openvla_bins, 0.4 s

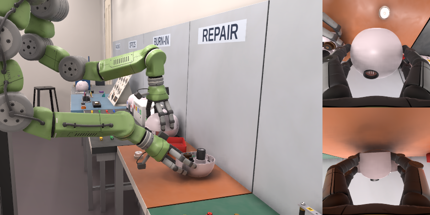R 75 190 948, 77 53 34, -29 -19 94, 50, tips 18 -36 147, 18 31 145, -18 58 149, -18 -52 147. L -5 59 1092, 10 97 23, -44 -17 88, 108, tips 19 62 148, 18 -61 147, -18 -62 147, -18 63 147. Base. Camera 402, 2 -98 -19

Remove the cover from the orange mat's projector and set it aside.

128 128 128 128 128 128 70 128 128 128 127 129 129 127 129 128 127 127 128 85 141 186 128 112 126 188 128 128 128 128 128 128 128 128 128 128 128 128 128 128 128
